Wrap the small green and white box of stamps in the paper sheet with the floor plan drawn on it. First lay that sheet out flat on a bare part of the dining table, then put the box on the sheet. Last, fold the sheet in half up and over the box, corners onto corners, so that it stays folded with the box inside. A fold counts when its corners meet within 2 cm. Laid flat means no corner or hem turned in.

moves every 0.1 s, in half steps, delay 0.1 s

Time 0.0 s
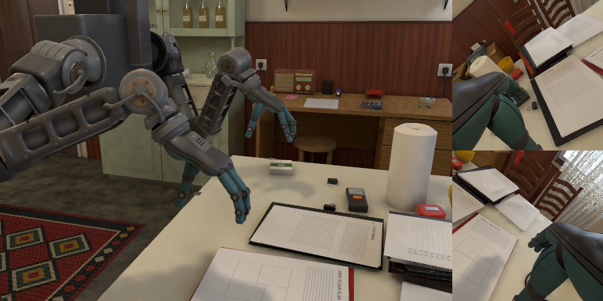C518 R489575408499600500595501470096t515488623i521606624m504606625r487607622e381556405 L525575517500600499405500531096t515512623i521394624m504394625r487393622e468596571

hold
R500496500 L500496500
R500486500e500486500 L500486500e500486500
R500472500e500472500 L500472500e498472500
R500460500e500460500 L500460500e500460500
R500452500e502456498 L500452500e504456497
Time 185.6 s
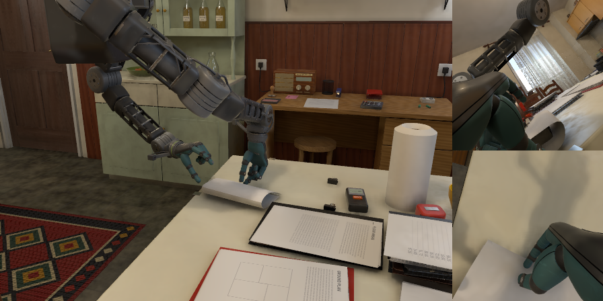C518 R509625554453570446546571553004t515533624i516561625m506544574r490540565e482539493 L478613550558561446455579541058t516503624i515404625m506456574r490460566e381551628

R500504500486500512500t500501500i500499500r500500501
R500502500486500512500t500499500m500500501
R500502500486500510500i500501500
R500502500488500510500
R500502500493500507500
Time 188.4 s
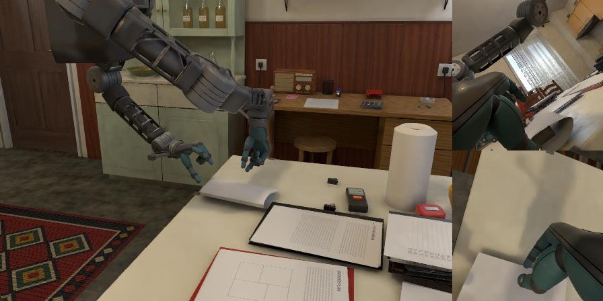C518 R512611557460579454552561560005t515533624i516561625m507544575r490540566e487536482 L478613550558561446455579541058t516503624i515404625m506456574r490460566e381551628

R556460488528496478500
R565460485526496478500
R567460486526498478500
R565462487525498480500
R552470488521498483500
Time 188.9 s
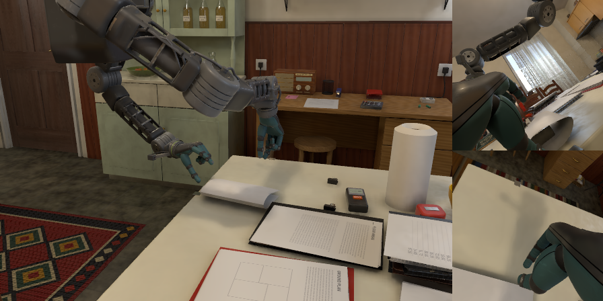C518 R528601555479595475560533573005t515533624i516561625m507544575r490540566e488534467 L478613551558561446455579541058t516503624i515404625m506456574r490460566e381551628

R538478491516498488500
R519490497509498493500
hold
R500500500
hold
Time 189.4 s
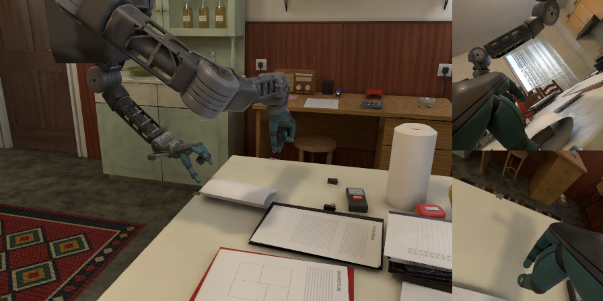C518 R536597554487598484561521576005t515533624i516561625m507544575r490540566e487533463 L478613550558561446455579541058t516503624i515404625m506456574r490460566e381551628

hold
Rt514505500i499509502m499499504r500500501
Rt537521492i500541499m498511532r499500518
Rt547539477i502563487m496555550r497523546
Rt535551462i509563475m497599526r494574547
Rt505552457i509542474m499595493r493600512
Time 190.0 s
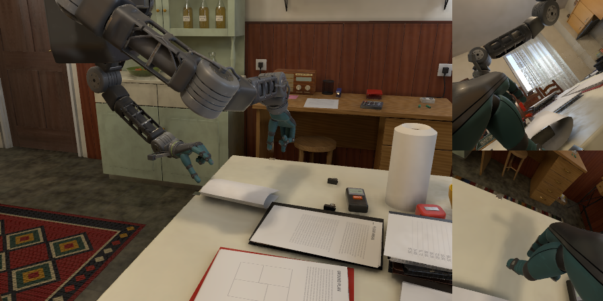C518 R536597554487598484561521576019t560560611i516612620m503575622r488550603e487533463 L478613550558561446455579541058t516503624i515404625m506456574r490460566e381551628

Rt492534470i508521483m502555476r495578484
Rt492514488i504505496m502511492r499526487
Rt497500501i499492508m501492506r500503498
Rt498486510i492461526m499453521r501474515
Rt489472513i490430526m500412500r504432510
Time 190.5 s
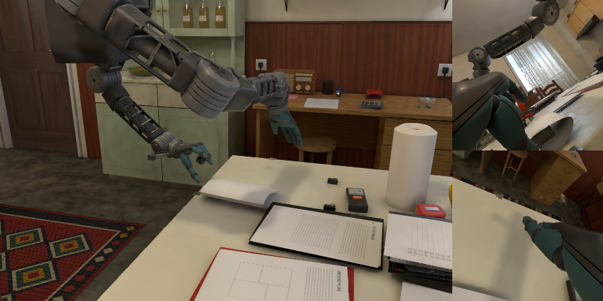C518 R536597554487598484561521576024t559600577i524636606m504642612r483636606e487533463 L478613550558561446455579541058t516503624i515404625m506456574r490460566e381551628

Rt477461508i495422514m502412467r507409475
Rt468459496i499449501m503446453r506434450
Rt475470492i501476497r503473457
Rt487484494i500495499
Rt495495498i500497499m500499494r500499493
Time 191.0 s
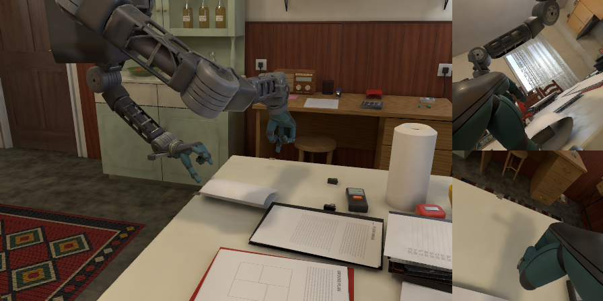C518 R536597554487598484561521576000t525549582i517553626m506544579r490540572e487533463 L478613550558561446455579541058t516503624i515404625m506456574r490460566e381551628

Rt497497499i501495499r500500495 L500498498
L501494492505498507500
Rm500500499 L505488482510496514500
Ri500499500 L508478473517492519500
L511472465520490525500
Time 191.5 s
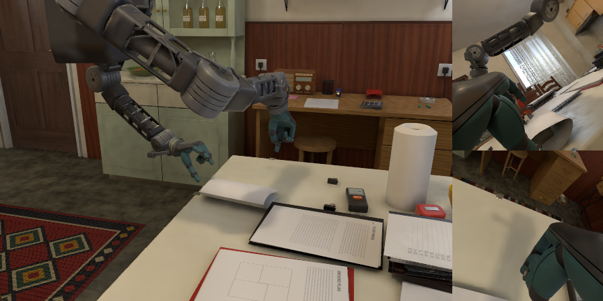C518 R536597554487598484561521576000t521545581i518548625m506543575r490540566e487533463 L478612548555568451449574544058t516503624i515404625m506456574r490460566e379550628

L510470461522490528500
L514470462524490528500
L514470462524490528500
L516476462522490530500
L524496461520488529500
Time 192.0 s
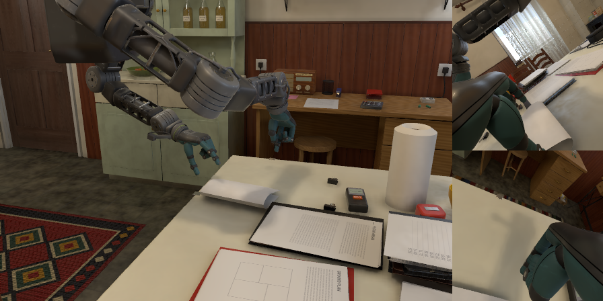C518 R536597554487598484561521576000t521544580i517547624m506543575r490540566e487533463 L481605539538588472428548551058t516503624i515404625m506456574r490460566e383553625

R500502500 L532514460520486529500
R493510503498500502500 L536526459518486529500e549542427
R487520508493498505500e506498517 L538530461516488527500e568540439
R482530515489494508500 L537532467517488525500e576534451
R477536519486494510500 L533532471515488522500e575524461
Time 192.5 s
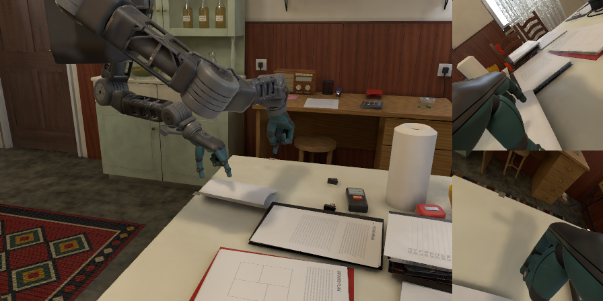C518 R534600555485597480560525576000t521544580i517547624m506543575r490540566e488533467 L489610529516598490414519547058t516503624i515404625m506456574r490460566e398563608

R473542520484494512500 L521532481508492513500e559516487
R471544520484492512500 L507532493e541508512
R470544522484492510500 L498530502e525504520
R471544520484494510500 L498524502e518500515
R471544516484494512500 L499518496e517500511
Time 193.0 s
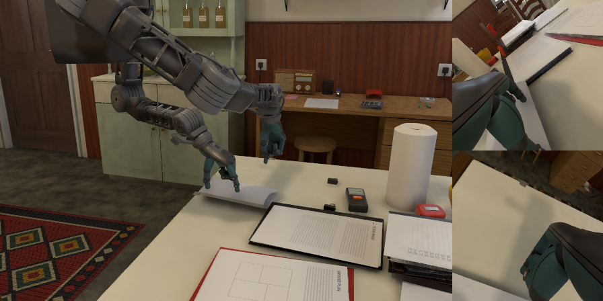C518 R526611560477591465551541575000t521544580i517547624m506543575r490540566e487535480 L492618526508600496411509544058t516503624i515404625m506456574r490460566e408566609

R476544515484492512500 L499516496e515502508
R480538509 L497514495
R486532502496498501500 L495514493
R489528492 L496514489
R491528491500500500500 L497514491
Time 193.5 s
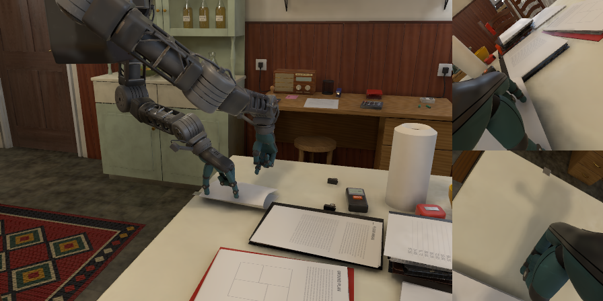C518 R520621561473586456545552573000t521544580i517547624m506543575r490540566e485537489 L491622524508600495411509544058t516503624i515404625m506456574r490460566e410566609

R493526491 L498514498
R493526491 L498514498
R493522491 L500512498
R495516493 L500510498
L500506500
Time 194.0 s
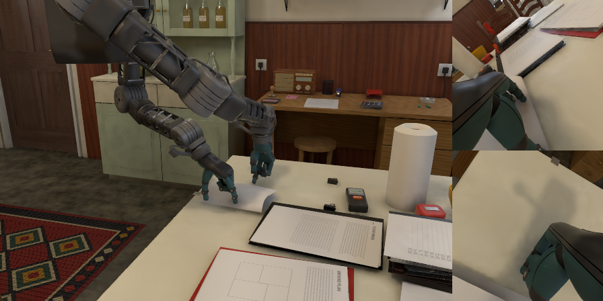C518 R518628559473586456545552573000t521544580i517547624m506543575r490540566e483539488 L491626523508600495411509544058t516503624i515404625m506456574r490460566e410566608

hold
Lt500500501
Lt499500501
hold
hold
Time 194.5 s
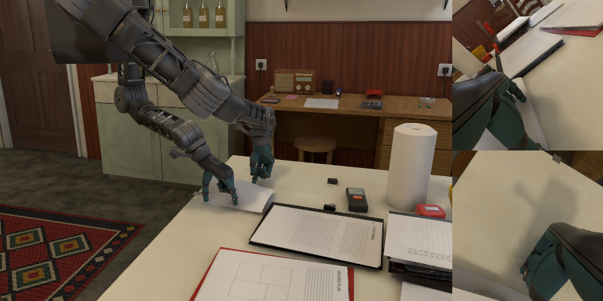C518 R518628559473586456545551573000t521544580i517547624m506543575r490540566e483539488 L491626523508600495411510544057t515502625i515404625m506456574r490460566e410566608

hold
hold
hold
Lt499501499
hold
R498500498 L500502500
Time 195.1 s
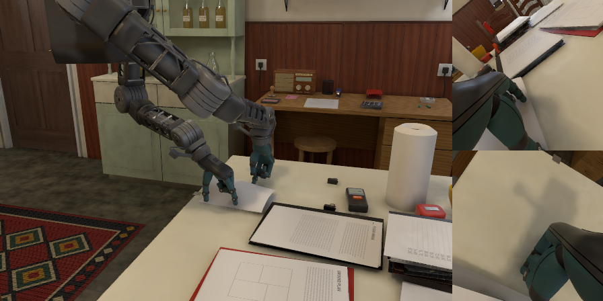C518 R518628559473586456545551573000t521544580i517547624m506543575r490540566e483539488 L491626523508600495411509544057t515503624i515404625m506456574r490460566e410566608

R497502491
R496502489 L500502500
R496502489
R498500490
R498500490 Lt501500500i499500500
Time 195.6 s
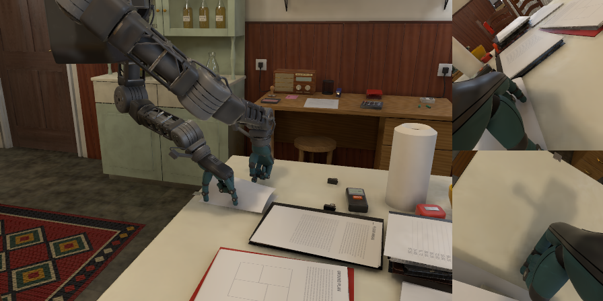C518 R517628557473586456545551573000t521544580i517547624m506543575r490540566e483540485 L491626523508600495411509544058t514503624i515404625m506456574r490460566e410566607

R498500490
R496502489
R496502489
R496502489 L500502500t501500501
R493500491
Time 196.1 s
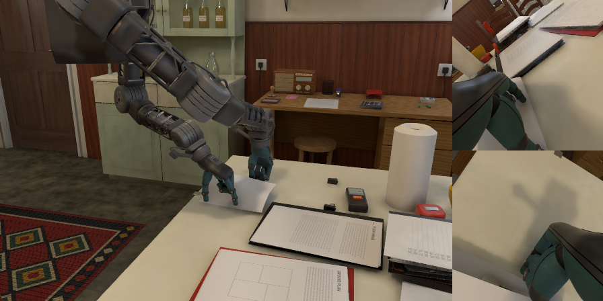C518 R517629554473586456545551573000t521544580i517547624m506543575r490540566e483541482 L491626523508600495411509544058t515503624i515404625m506456574r490460566e410566608

R493500491
R494500489 L498504500500500500500
R494500489 Li501499501
R493500491
R495500491
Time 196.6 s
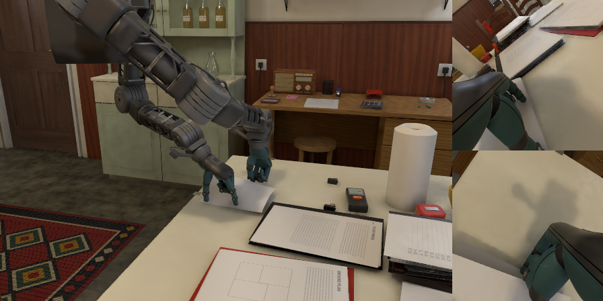C518 R515629551473586456545551573000t521544580i517547624m506543575r490540566e482541478 L491626523508600496411509544058t515503625i515403626m506456574r490460566e410566607

R495500491 Lt501496501i500506501m500500499r500500499
R494500489 Lt500491501i500511501m500500497r500500497
R494500489 Lt500486501i500515501
R496500489 L500504500m500500497r500500497
R500500500 L500500500500500500500m500500497r500500497
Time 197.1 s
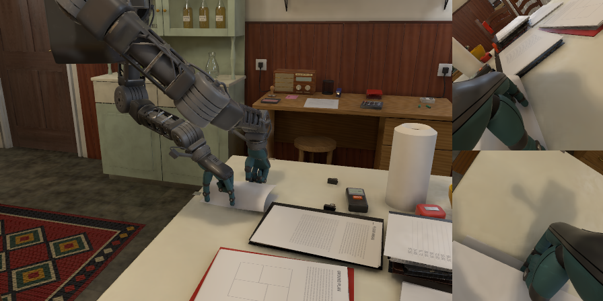C518 R514629548473586456545551573000t521544580i517547624m506543575r490540566e482541475 L491626523507600496411508544045t514497625i515417627m506456571r490460563e410566607

Lt501493500i500501499m500500497
Lt501495500i500501499m500500497r500500497
R502500500 Lt500496499i500502499m500500497r500499497
Lt500493499i500506499m500500497
Lt500491499i500508499m500500497r500499497
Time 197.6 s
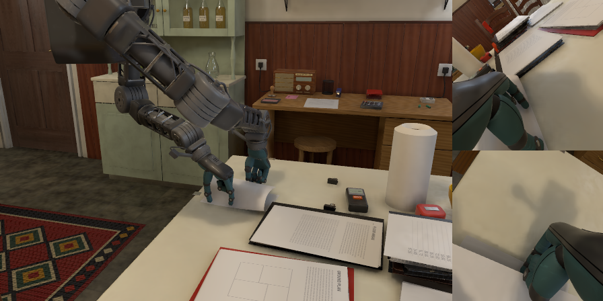C518 R514629549473586456545551573000t521544580i517547624m506543575r490540566e482542476 L491626523507600496411509544034t515487625i515421626m506456566r490459559e410566607

Lt500490498i500510498m500500497r500499498
Lt500492499m500499498
Lr500499500
Lt500499500i500501500m500500502r500499501
Lt500513500i500487501m500501511r500502509
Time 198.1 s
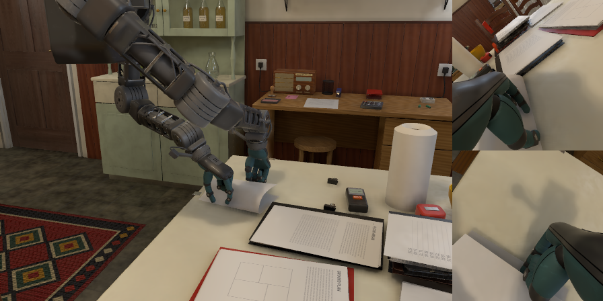C518 R514628549473586456545551573000t521544580i517547624m506543575r490540566e482541476 L491626523508600496411509544019t515477624i515430624m506455564r490458557e410566607

Lt500529500i500475501
Lt500530499i500480501
Lt501525497i500486500
Lt500515497
Lt500498501
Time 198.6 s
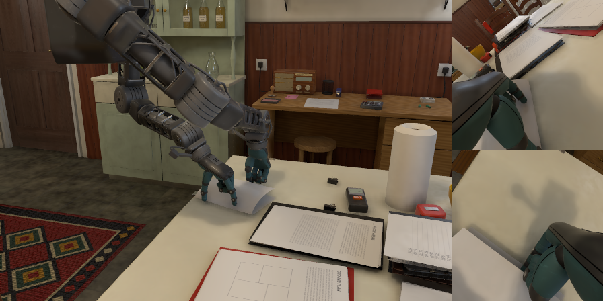C518 R514629549473586456545551573000t521544580i517547624m506543575r490540566e482541476 L491626523508600496411509544068t516513622i515404626m506456574r490460566e410566607

Lt500491502
Lt500490502
hold
hold
Lt499498500i500501500
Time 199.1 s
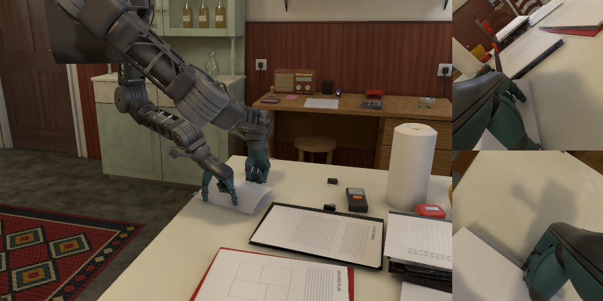C518 R514629549473586456545551573000t521544580i517547624m506543575r490540566e482541476 L491626523508600496411509544059t516504624i515403626m506456574r490460566e410566607

hold
hold
hold
hold
hold
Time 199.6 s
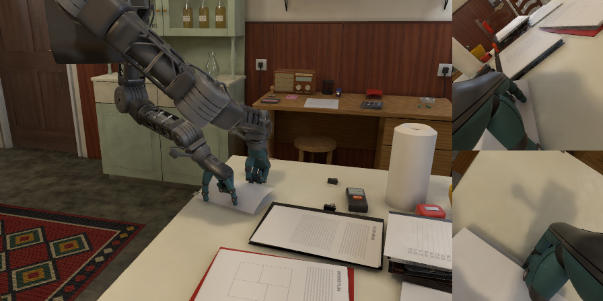C518 R514629549473586456545551573000t521544580i517547624m506543575r490540566e482541476 L491626523508600496411509544057t515502624i515404626m506456574r490460566e410566607

hold
Lt500501500
hold
Lt500488500i500511500
L502500500501500504500t500497500i500502500
L502502500503500507500t500491501i500506501m500500499r500500499
L502502498503500507500t501486500i501512500m500500497r500500497
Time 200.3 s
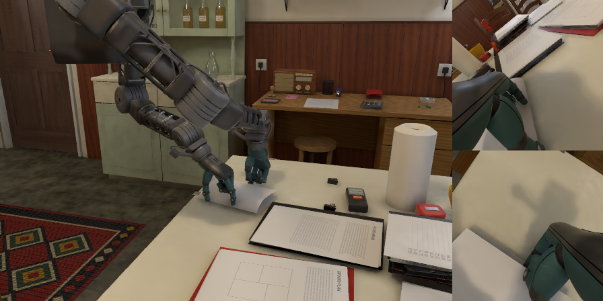C518 R514629549473586456545551573000t521544580i517547624m506543575r490540566e482541476 L491626523505600497411506544049t515497625i515409626m506456574r490460565e411566607

L500502498505500507500t501483500i501516500
L500502500505502507500m500500497r500500497
Lt500488498i500511498m500500497r500500497
Lt499509500i499491499m500500503r500500504
R498500498 Li499489500
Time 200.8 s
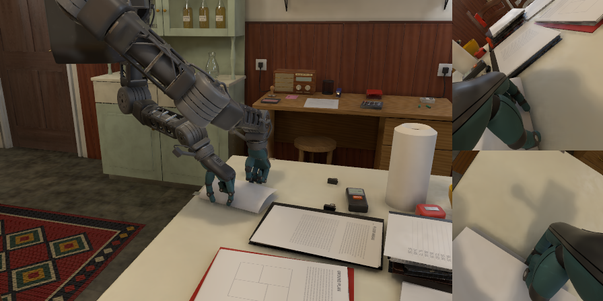C518 R514628549473586456545551573000t521544580i517547624m506543575r490540566e482541476 L491627523501600499411501545022t516479624i516426625m506456570r490460562e413567606

L500500500m500500504
hold
hold
hold
hold
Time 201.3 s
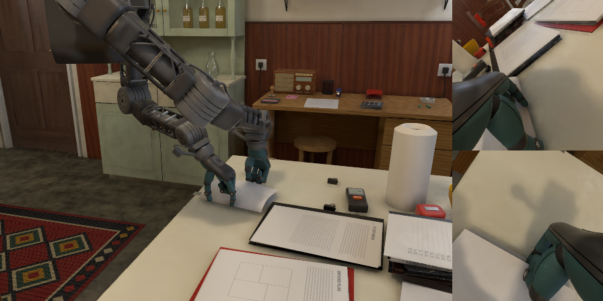C518 R514628549473586456545551573000t521544580i517547624m506543575r490540566e482542475 L491627523501600499411501545039t515491625i515416626m506456574r490460566e413567606

hold
hold
L500502500
hold
R500500498
R499500496
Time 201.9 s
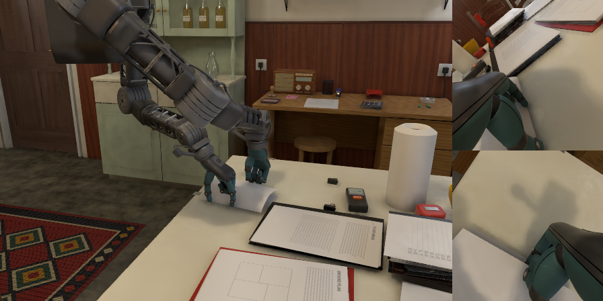C518 R514628549473586456545551573000t521544580i517547624m506543575r490540566e482542475 L491627523501600499411501545040t515491625i515416626m506456574r490460566e413567606

R497500495
R497500495
hold
hold
L500498500
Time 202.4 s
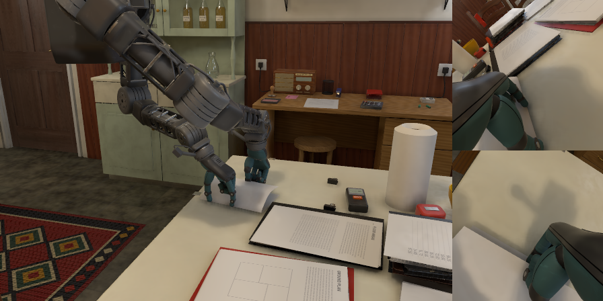C518 R513628548473586456545551573000t521544580i517547624m506543575r490540566e482542474 L491627523501600499411501545040t515491625i515416626m506456574r490460566e413567606

L500494500
L500492500
L500492500
L500492500e505500507
L500492500e512500512
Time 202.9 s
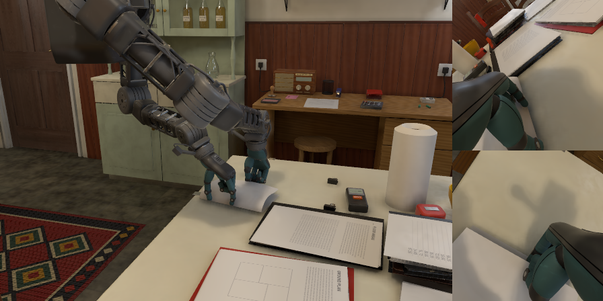C518 R513628548473586456545551573000t521544580i517547624m506543575r490540566e482542474 L491625523501600499411501545040t515491625i515415626m506456574r490460566e413567606

R503500505 L500492500e516500515
R504500511 L500492500e514500512
R508498517 L502492500e509500507
R509498520 L500492500
R511498520 L500490500
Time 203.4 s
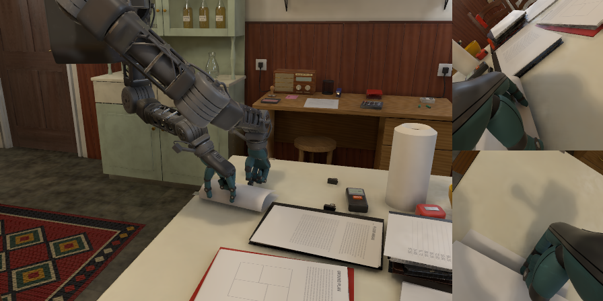C518 R515628550473586456545551573000t521544580i517547624m506543575r490540566e482541478 L491623523501600500411501545040t515491625i515415626m506456574r490460566e416567609

R511500522 L500490500
R511500522 L500490502
R511498522 L500490502
R511498522 L500490500
R511498522 L500490500
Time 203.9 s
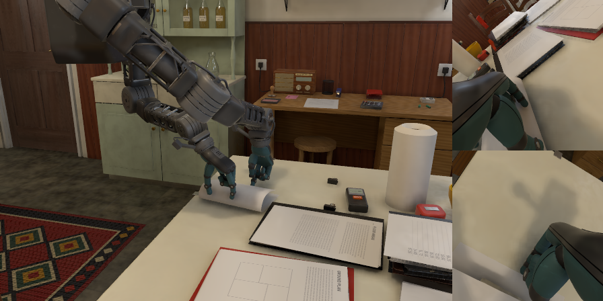C518 R517628556473586456545552573000t521544580i517547624m506543575r490540566e483540485 L491620523501600499411501545040t515491625i515415626m506456574r490460566e416567609

R511494522 L502490500
R513486522 L500488502
R513470524 L500478500
R515456524 L500470500
R517446519505502497500 L502466498
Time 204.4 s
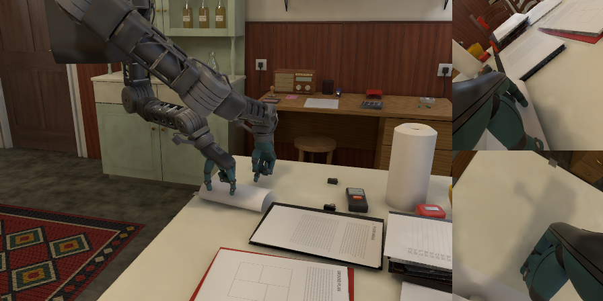C518 R521623562473586456545551573000t521544580i517547624m506543575r490540566e484537491 L491616524501600499411501545040t515491625i515415626m506456574r490460566e416566610

R523444506509504493500 L502466500
R535440483516506488500 L500472498
R543434468525508483500e518488408 L498480498
R547432458529510482500 L498488498
R547434458527510482500
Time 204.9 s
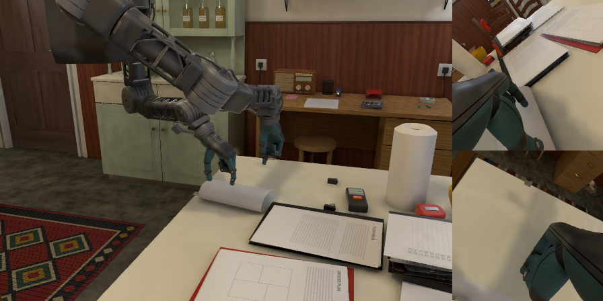C518 R530607560481594471554535577000t521544580i517547624m506543575r490540566e488534474 L491609524501600499411501545040t515491625i515415626m506456574r490460566e416566609

R537448469522508485500
R525464480516504488500
R512482488509502493500
R505494497
hold
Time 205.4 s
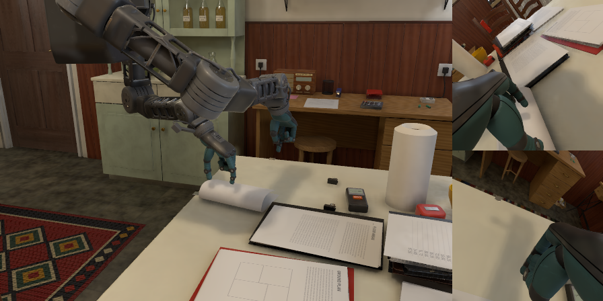C518 R537597554490599486560517578000t521544580i517547624m506543575r490540566e487534462 L491608524501600499411501545040t515491625i515415626m506456574r490460566e416566609

R500500502
L502502500
L510506501e519500509
L521510505e534500515
L537514510500502500500e546498517
